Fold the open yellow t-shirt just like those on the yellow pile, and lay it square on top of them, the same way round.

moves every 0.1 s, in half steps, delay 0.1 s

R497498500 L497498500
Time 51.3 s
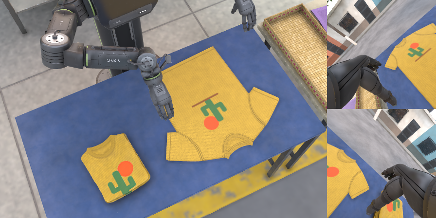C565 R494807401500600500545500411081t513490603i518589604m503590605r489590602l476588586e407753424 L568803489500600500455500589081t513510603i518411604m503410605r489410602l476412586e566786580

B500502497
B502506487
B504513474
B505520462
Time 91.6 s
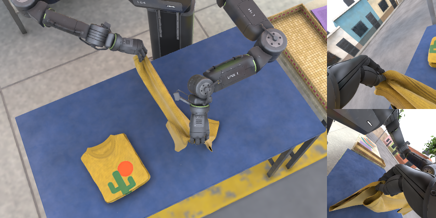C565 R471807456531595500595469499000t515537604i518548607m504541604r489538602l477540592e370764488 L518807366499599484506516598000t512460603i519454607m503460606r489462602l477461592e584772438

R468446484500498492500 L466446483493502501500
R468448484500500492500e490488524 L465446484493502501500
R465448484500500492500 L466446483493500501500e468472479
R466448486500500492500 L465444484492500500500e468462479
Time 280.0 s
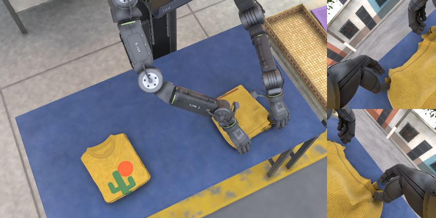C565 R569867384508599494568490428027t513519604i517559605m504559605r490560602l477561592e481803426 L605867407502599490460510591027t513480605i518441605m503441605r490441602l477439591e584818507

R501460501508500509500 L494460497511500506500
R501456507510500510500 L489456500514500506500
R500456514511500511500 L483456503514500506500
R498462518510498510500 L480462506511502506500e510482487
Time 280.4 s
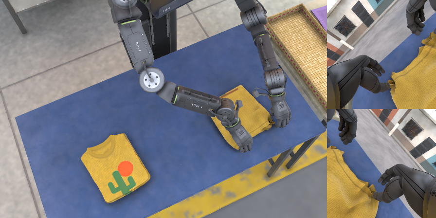C565 R570861384504600499568497427027t513519604i517559605m504559605r490560602l477561592e482799423 L605861406500600496460503592027t513480605i518441605m503441605r490441602l477439591e586816504

R496470518508498506500 L482470507510502504500
R496480513
R496490507501500501500
hold
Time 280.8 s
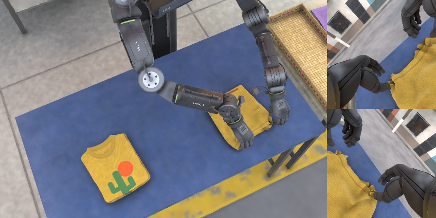C565 R570856387500600504569503428027t513519604i517559605m504559605r490560602l477561592e481797422 L602856407497600502461497592027t513480605i518441605m503441605r490441602l477439591e587814503

R499498501
hold
hold
Lt500485499i500487500m500487500r500486500l502496501
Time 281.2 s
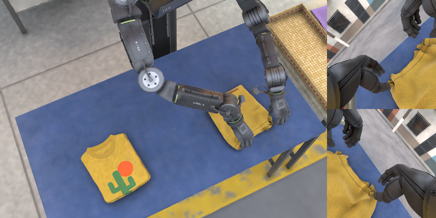C565 R569856387499600504569504428027t513519604i517559605m504559605r490560602l477561592e481797421 L602856407497600503461496592027t513480605i518441605m503441605r490441602l477439591e587814503

Lt502477496i500483501m500483502r500481501l502488499
Li500481500m500481502r500481500l501484497
Li500485499m500481500r500481498l499484496
Li500488498m500481498r500485498l499489497
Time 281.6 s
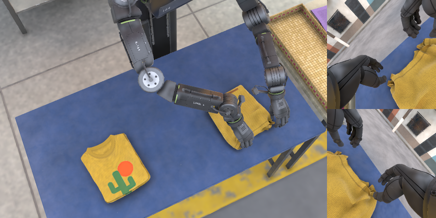C565 R569856387499600504569504428027t513519604i517559605m504559605r490560602l477561592e482797421 L602856407497600503461496592025t514460602i518423606m503423607r490422603l478425590e587814503

Li500490498r500488498l499493498
Li500493499r499492499l499494498
Li501494499r499494499l499494497
Li501494498l499495497
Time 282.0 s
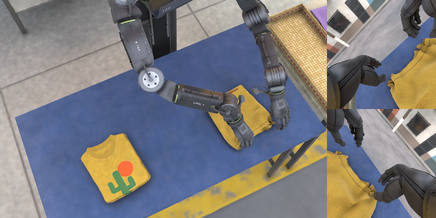C565 R569856387499600504569503428027t513519604i517559605m504559605r490560602l477561592e482797421 L602856407497600503461496592037t515457601i518410604m503407605r489406601l477414587e587814503

hold
hold
Rt500512500i500513500m500513500r500514500l502503501
Rt502523496i500517500m500518502r500519501l502512499
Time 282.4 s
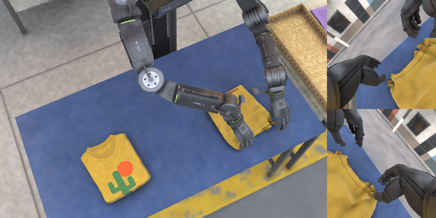C565 R569856387499600504569504428027t513520604i517559605m504559605r490560602l477562592e482797421 L602856407497600503461496592039t515457601i519405602m503407605r489404600l477413586e587814503

Ri500519500m500519502r500519500l501516497
Ri500514499m500519500r500519498l499516496
Ri500511499m500518498r500515497l499512497
Rt500502500i500509499r500512498l499507498
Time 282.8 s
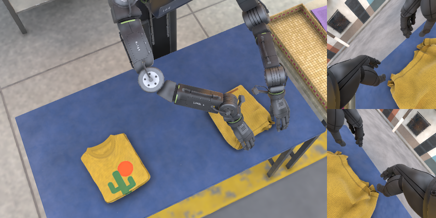C565 R569856387499600504569504428028t515541601i518581605m503584607r489585602l478579589e482797421 L602856407497600503461496592039t515457601i519405602m503407605r489404600l477413586e587814503

Ri500507499r500508499l499506497
Ri501507498l498506497
Ri501507498
hold
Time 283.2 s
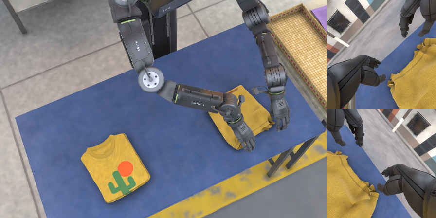C565 R569856387499600504569504428037t515542601i518591603m503593605r489595601l476588585e482797421 L602856407497600503461496592039t515457601i519405602m503407605r489404600l476413586e587814503

Ri500503499
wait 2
R489512506503502503500 L490510507503498500500
R479524510504504507500 L482522513507496501500
R469534511507506510500 L474532517510494501500
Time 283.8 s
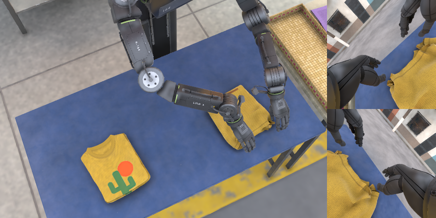C565 R569857387498600505568505427039t515543601i518595602m503593605r489596601l475589585e481797422 L601857408497600504460495592039t515457601i519405602m503407605r489404600l476412586e587814503

R467534512507506510500 L474536517511494503500
R476536510 L480534511510496501500
R487534507504502504500 L487532507507498501500
R494532503503500503500 L493528504
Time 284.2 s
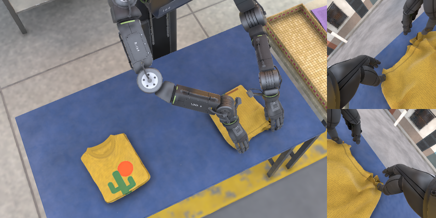C565 R564863389494599508566511426039t515543601i518595602m503593605r489596601l475589585e480799422 L597863410495599510458489590039t515457601i519405602m503407605r489404600l476412585e585815503

R500530503 L497526503501500501500
R507522507 L499520501501500501500
R514512514 L497514500
R518504516 L497508500
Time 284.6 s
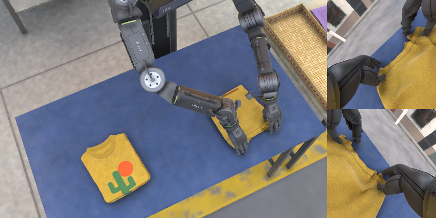C565 R565868389492599510566512426039t515543601i518595602m503593605r489596601l475589585e482801424 L597867410495599511458488590039t515457601i519405602m503407605r489404600l476412585e583816502

R520502517 L494506500
R513506513 L496508501
R506508509 L497510503
R501506504 L499506501
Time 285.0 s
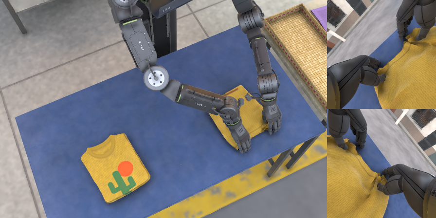C565 R568869391492599510566512426039t515543601i518595602m503593605r489596601l475589585e485801426 L596869410494599511458488590039t515457601i519405602m503407605r489404600l476411585e582816501

hold
R499502501m500501500 Lm500499500
Rm500502499
Lm501498500
R499502501501500501500
Rm501503500
